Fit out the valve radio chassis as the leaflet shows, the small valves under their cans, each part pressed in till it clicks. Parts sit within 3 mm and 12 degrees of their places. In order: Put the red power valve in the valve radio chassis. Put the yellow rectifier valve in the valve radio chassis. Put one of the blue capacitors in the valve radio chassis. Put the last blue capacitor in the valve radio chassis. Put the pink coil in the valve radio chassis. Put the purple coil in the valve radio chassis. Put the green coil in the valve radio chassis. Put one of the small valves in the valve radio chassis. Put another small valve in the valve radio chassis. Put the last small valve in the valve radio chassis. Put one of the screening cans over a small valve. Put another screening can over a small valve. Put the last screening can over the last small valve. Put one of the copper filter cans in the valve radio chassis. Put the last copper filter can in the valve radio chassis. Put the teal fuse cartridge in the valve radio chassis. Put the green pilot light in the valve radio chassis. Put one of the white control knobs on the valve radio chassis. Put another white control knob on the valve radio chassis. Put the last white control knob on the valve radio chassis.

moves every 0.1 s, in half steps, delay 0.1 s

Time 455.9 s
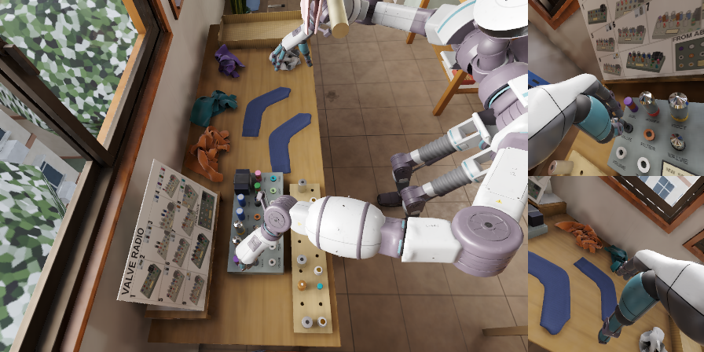C558 R519702510500600499400500495119t521486652i530630654m506630655e611696593 L478735314500600500577500564010t521459652i534429654m509428654e606652300

L500518500
L500510500e498498502
L500508502
hold
hold
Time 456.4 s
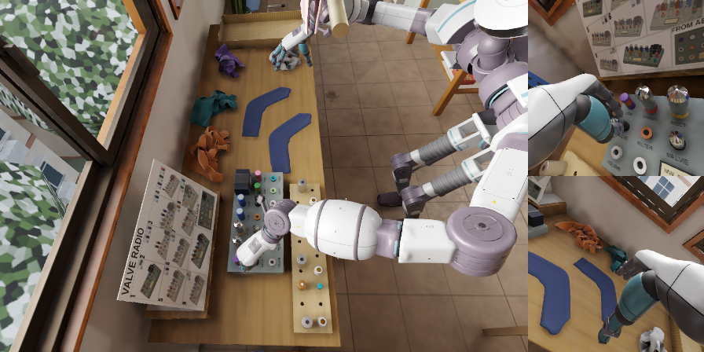C558 R519702510500600499400500495119t521486652i530630654m506630655e612696593 L478740315500600500577500564010t521459652i534429654m509428654e605654300

L500500500
hold
L500502500t501487497i499507498m500507498
L500510500t502477492i498512496m499511495
L500518500t503471489i497515494m499514493
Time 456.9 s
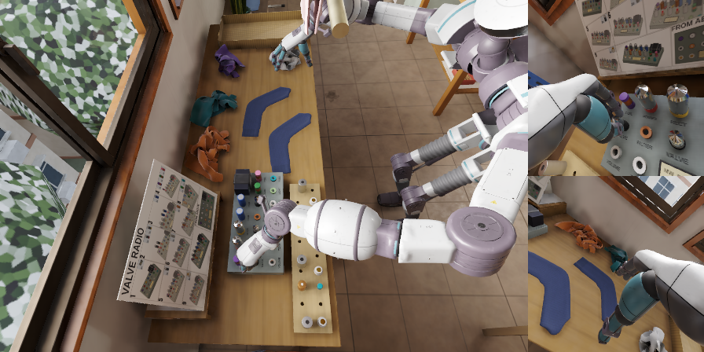C558 R519702510500600499400500495119t521486652i530630654m506630655e612696593 L478741315500600500577500564009t521459652i534429654m509429654e605654300

L500524500t503471489m499514493
L500530500t503471489i496516494m499515493
L500532500
L500530500
L500520500
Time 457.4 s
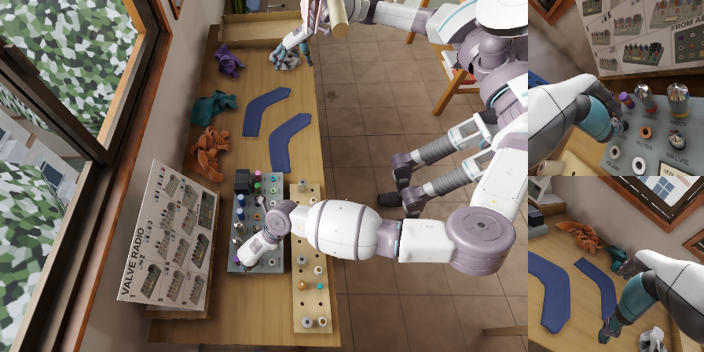C558 R520702511500600499400500495119t521486652i530630654m506630655e612696593 L478741315499600500577501564008t521458652i534430654m509429654e605655300

L500512500t504472489i497515494m499514493
L500506500t503476491i498513495m499512494
L500504500t503478493i498512496m500511495
L500502500t503480494i498511496m500510496
Lt503481494
Lt502483495i498510497m499509496
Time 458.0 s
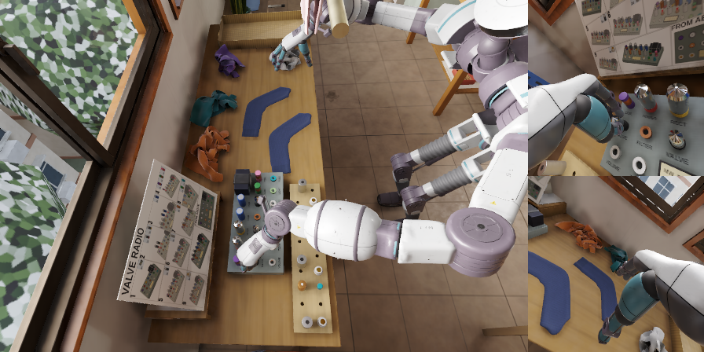C558 R519702510500600499400500495119t521486652i530630654m506630655e612696593 L478741315500600500577500564008t521458652i534429655m509429654e605655300

Lt502485495i498509497m500508496
Lt502487496i498508497m500507497
L500500500t502488496i498507497
L500498500
Lt501487496
Lt502485495i498508497m499508496
Lt502483495i497509497
Lm499509496
Lt502487496i498507497m500507497
L500500500t501496499i500503499m500502499
L500502500t500501500i501500500m501500500
Li500499500m500499500
Lt500501500i500499500m500499500
Li500499500m500499500
L502500500t500503500i500497500m500497500
L507484491t500506500i500492500m500491500e510488493
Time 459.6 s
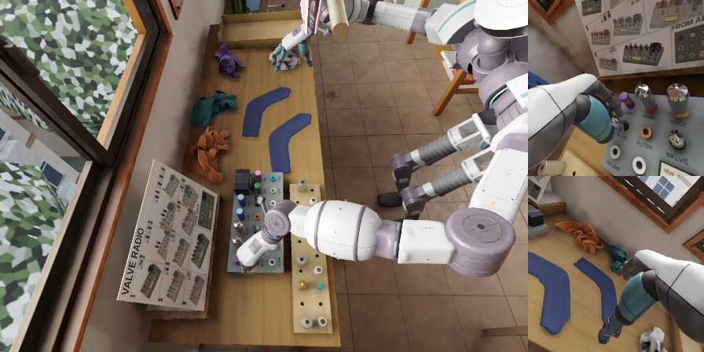C558 R519702510500600499400500495119t521486652i530630654m506630655e612696593 L478741314500600500577500564012t521461653i534427655m508427654e605655300

L517468481t500502500i499495499m500495500e523480484
L535462461t500503500i499493499m500495500e544484467
L554470442500502500500t501505500i499494500m500495500e561490457
L570480420t500509500i500492500m500492500e580500446
L577486410502504500500t500509500i500493500m500492500e592504443
